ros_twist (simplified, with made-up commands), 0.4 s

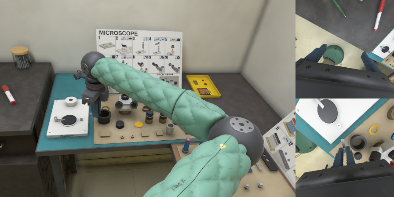R 813 -194 77, 0 0 -100, 97 -26 0, 11. L 671 238 255, 0 0 -100, 50 -87 0, 110. Camera 117 -381 680, 81 0 -59, 7 -99 10

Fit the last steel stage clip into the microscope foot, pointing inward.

right_twist: {linear: {x: 0.020, y: 0.092, z: 0.010}, angular: {x: 0.01, y: 0.00, z: 0.68}}
right_gripper: {position: 0.007}
left_twist: {linear: {x: 0.000, y: 0.001, z: 0.000}, angular: {x: 0.00, y: 0.00, z: 0.00}}
left_gripper: {position: 0.110}
